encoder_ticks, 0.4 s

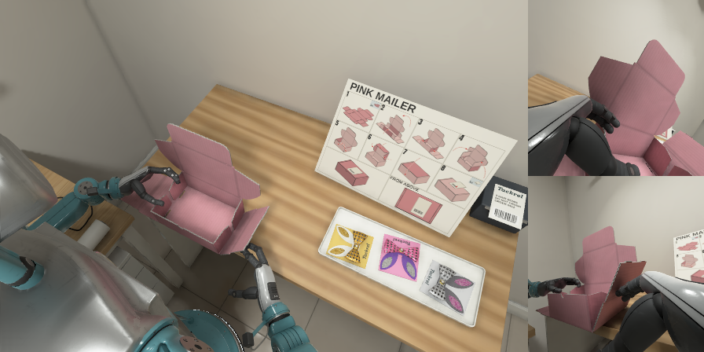R joints 28 76 -81 124 55 31 35, 311 -144 52, 5 89 -46, 89 18 43, 96, tips 15 -12 123, 21 104 125, 4 106 125. L joints -10 28 0 117 104 -40 -2, 402 144 88, 4 -98 -20, -99 -1 -15, 62, tips 15 -8 124, 21 -85 126, 4 -85 126. Torso joints 262. Base. Camera 141 -369 873, 46 31 -83, 49 -87 -6
2362,2917,1132,3460,2676,2401,2444,96,15,-12,123,21,104,125,4,106,125,1932,2368,2051,3381,3236,1596,2026,62,15,-8,124,21,-85,126,4,-85,126,262,0,0,2048

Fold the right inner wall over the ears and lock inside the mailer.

2483,2935,1131,3459,2470,2344,2553,96,15,-12,123,21,105,124,4,106,125,1931,2361,2052,3374,3240,1592,2013,66,7,-4,123,21,-86,126,3,-84,125,262,0,0,2048
